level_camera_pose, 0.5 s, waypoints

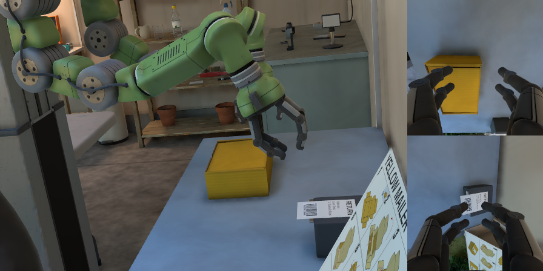R 119 390 1085, 42 91 -8, 89 -42 -18, 23, tips 18 -20 147, 18 20 146, -18 20 147, -18 -20 147. L 98 458 1537, 1 99 -13, 99 -3 -16, 83, tips 18 50 147, 18 -49 147, -18 -49 147, -18 49 147. Base. Camera 594, -4 30 95, 99 13 0
R530597521542591492589458482023t500500500i500500500m500500500r500500500 L525614634501599487599497484083t500500500i500500500m500500500r500500500 B500500500

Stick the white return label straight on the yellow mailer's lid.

R522620517584552487551414491023t500501500 L524614634501599487599497484084i500499500
